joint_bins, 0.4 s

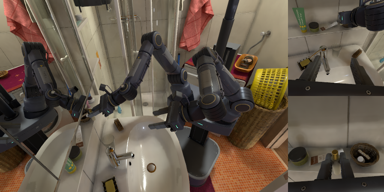R joints -7 31 -1 88 -97 48 100, 663 -333 288, 70 -56 -45, -62 -78 0, 15. L joints 116 -62 82 87 104 93 -93, 548 -23 360, 36 -78 -51, -91 -42 1, 60. Torso joints 520. Camera 853 223 823, -55 -53 -65, -65 75 -6

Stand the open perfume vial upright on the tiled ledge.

136 160 121 100 125 130 142 1 126 128 124 130 125 126 130 138 128
